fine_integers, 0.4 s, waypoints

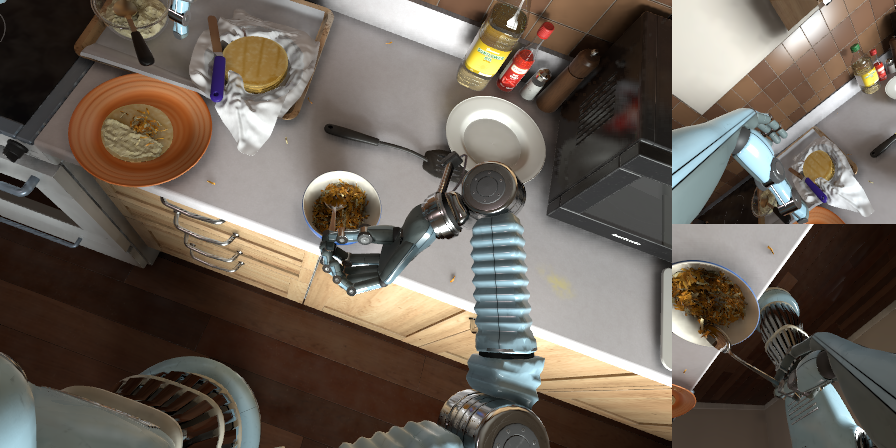R 419 -212 180, -7 100 -6, -50 -9 -86, 0, tips 15 80 126, 24 92 127, 6 92 127, -11 89 121, -27 92 106. L 597 47 383, 0 0 -100, -100 0 0, 108, tips 16 -23 126, 25 -155 127, 6 -155 127, -11 -156 122, -28 -156 103. Camera 184 -206 785, 40 -1 -92, 32 -94 15
41873,-21208,18040,-16053,3776,4589,0,1525,7973,12601,2382,9200,12678,576,9220,12677,-1130,8918,12069,-2715,9248,10612,59673,4700,38321,22203,-22211,-3,10800,1614,-2287,12635,2486,-15522,12732,649,-15515,12728,-1135,-15586,12243,-2795,-15575,10309

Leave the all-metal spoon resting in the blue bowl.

42115,-23028,12027,-16113,2915,3748,24,1807,9993,11706,2129,7769,12077,577,8543,12412,-1101,8619,12018,-2705,9247,10616,59686,4665,38307,22214,-22211,-9,10800,1614,-2287,12635,2486,-15522,12732,649,-15515,12728,-1135,-15586,12243,-2795,-15575,10309
